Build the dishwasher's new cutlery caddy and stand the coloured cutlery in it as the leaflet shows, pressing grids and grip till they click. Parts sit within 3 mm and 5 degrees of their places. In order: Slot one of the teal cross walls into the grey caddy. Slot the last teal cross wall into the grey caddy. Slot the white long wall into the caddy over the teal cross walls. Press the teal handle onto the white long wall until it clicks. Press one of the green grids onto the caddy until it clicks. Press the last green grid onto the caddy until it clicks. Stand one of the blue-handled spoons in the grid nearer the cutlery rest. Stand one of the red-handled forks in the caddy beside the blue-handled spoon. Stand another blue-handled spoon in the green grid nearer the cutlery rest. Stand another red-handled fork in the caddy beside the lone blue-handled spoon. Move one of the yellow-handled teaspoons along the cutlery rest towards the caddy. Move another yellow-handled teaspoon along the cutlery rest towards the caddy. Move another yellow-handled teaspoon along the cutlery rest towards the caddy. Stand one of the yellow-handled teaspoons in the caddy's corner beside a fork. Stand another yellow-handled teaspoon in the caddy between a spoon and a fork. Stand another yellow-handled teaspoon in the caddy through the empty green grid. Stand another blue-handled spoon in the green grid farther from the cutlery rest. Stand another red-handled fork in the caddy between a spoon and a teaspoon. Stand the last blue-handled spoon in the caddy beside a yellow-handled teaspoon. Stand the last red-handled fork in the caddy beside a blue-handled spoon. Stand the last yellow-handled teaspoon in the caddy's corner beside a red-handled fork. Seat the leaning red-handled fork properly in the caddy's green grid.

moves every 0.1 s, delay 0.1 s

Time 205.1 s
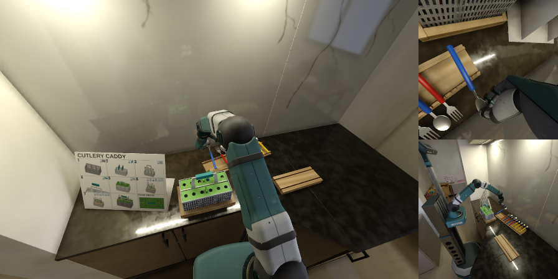C543 R496674420540567562425564480001t516539624i524557625m506553625e518568328

R488512468512498505500
R494513468508498504500
R498506472504499502500
R493495478501498501500
R486483482500497501500
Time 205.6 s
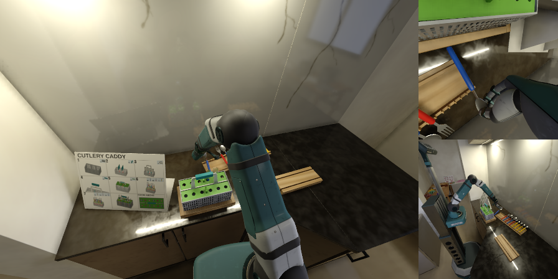C544 R491676404534561572422561485001t516538624i524557625m506553625e517560320

R485472484500501503500
R487464483500504505500
R491462481500506507500
R493463478499507508500t498509496m500496498
R496465476499508508500
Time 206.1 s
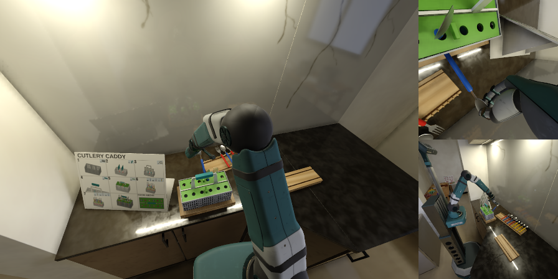C543 R486658395533564570415553492001t516538624i524557625m506553625e519547305

R499466473499508508500
R500469470499508509500
R500470470500508509500
R493468482502504507500
R483467494505500506500
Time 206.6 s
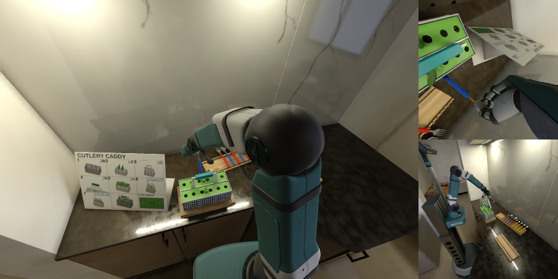C543 R484640381531568567408539504002t515538624i524557625m507552625e527537287

R473475494508497508500
R468484486510496511500
R468488476510496513500
R471491469509495513500
R476493470508495511500t500509498
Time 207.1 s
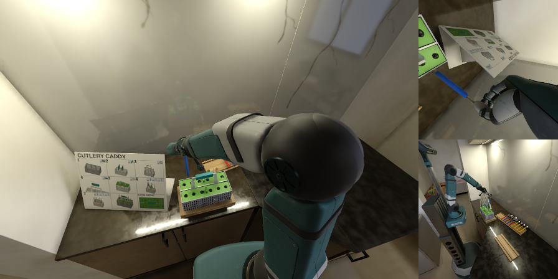C543 R468631372514560579402519503002t514538624i524557625m507553625e529534277

R482495475506495509500
R490500480503497506500
R496504485501498503500
R499504491
R500502497500499500500
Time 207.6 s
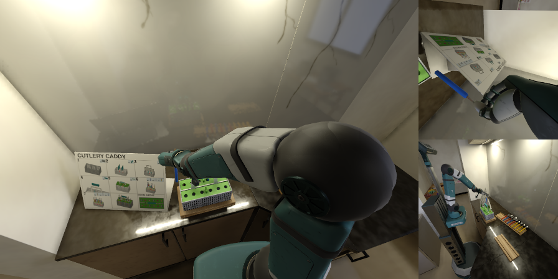C543 R463630363504555583400509499002t515538624i524557625m507554625e530534274

hold
hold
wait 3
R508501497500501500500t501509497i499496498
R516502495500502500500
R519502495501503500500
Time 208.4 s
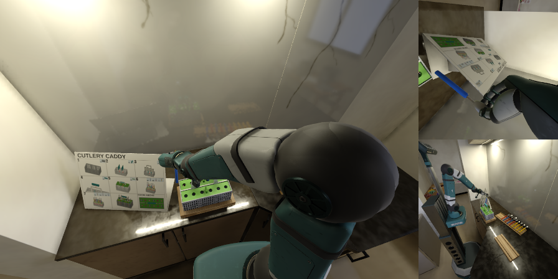C544 R465631361505555583400510500001t515538624i524556625m507554625e532533272

R519503496500503500500
R514505499
R509505500500502500500
R505503501
hold
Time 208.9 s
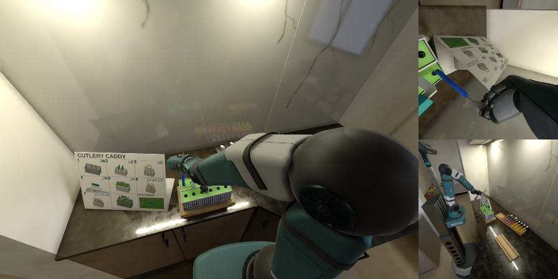C543 R472633360508555583400509503001t515539624i523557625m507554625e533533271

hold
hold
hold
R502501503
R503503505500501500500
R501504505
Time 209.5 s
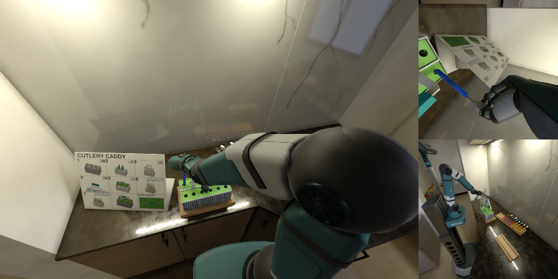C543 R473634361509555583401509505001t515539624i523557625m507554625e533533272

R499504503
R498504503
R497505503
R498505502
R499505499
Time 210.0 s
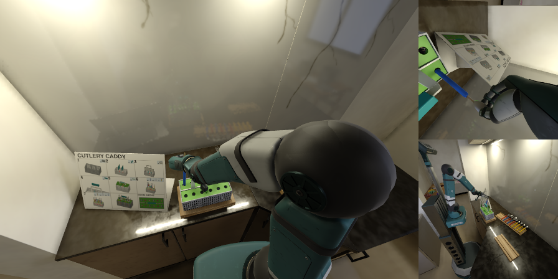C544 R472636363509555583401509505001t515539624i523557625m507554625e530534275

hold
hold
hold
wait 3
R499509493496500499500
R498519485492499497500
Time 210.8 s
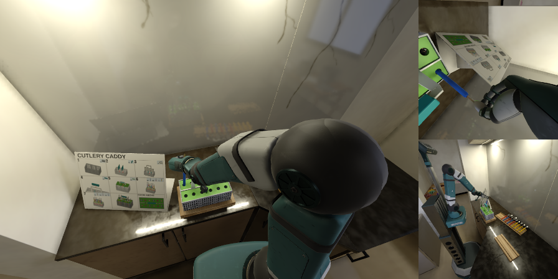C543 R472639361509557582401510504001t515539624i524557625m507553625e530534276

R497525481489499496500t502509497
R497528481488500496500
R496529484487501496500
R496528488488502496500
R497521493491501496500
